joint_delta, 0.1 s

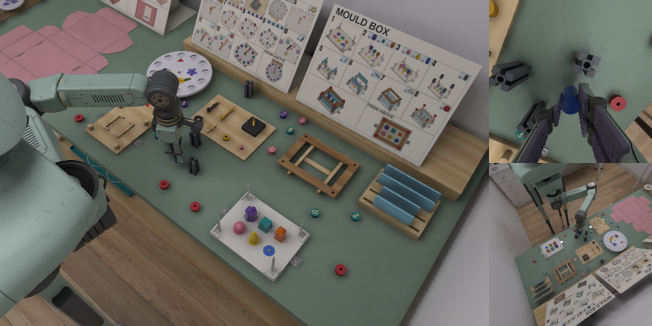R joints -79 94 79 135 80 95 5, 553 66 59, 0 0 -100, -88 -48 0, 22. Torso joints 619. Base. Camera 113 -516 987, 46 36 -81, 61 -79 0

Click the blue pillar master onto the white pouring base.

R508529443484439524497478 B500500500
